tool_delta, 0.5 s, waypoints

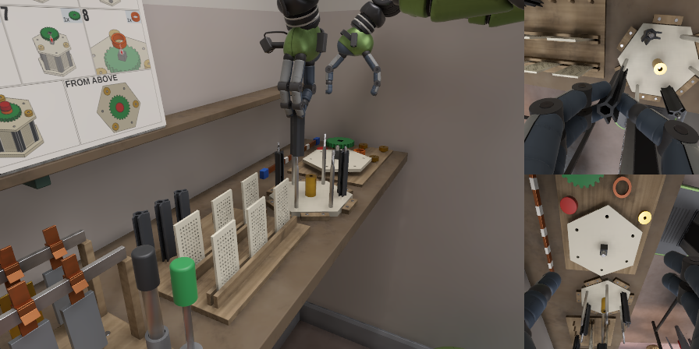R 232 148 981, -7 98 -20, 94 0 -33, 100, tips 0 -59 145, 12 58 147, -12 57 146. L 63 136 678, -9 98 -17, 52 19 83, 3, tips 0 11 146, 12 -9 147, -12 -8 147. Base. Camera 351, -1 36 93, 100 3 0

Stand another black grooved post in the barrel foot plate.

R500500500500500500501t500501500i500501500m500501500 L501512558500500500497t500491496i500507497m500508497 B500500500
